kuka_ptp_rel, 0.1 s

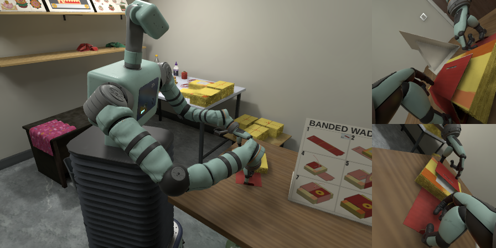R joints 59 30 -49 79 93 -75 -11, 533 -26 3, 0 -5 -100, 20 98 -5, 12, tips 14 22 90, 14 57 92, 5 36 62. L joints 20 35 -22 114 34 -52 32, 529 160 28, 39 -18 -90, -82 37 -43, 45, tips 11 -1 104, 13 -81 105, 5 -37 62. Torso joints 207. Base. Camera 493 -823 602, -24 87 -42, 96 27 1

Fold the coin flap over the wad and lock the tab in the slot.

R: PTP_REL {A1 0.00, A2 0.03, A3 0.00, A4 0.05, A5 0.00, A6 0.00, A7 0.02}
R: GRIP(14.9)
L: GRIP(45.8)
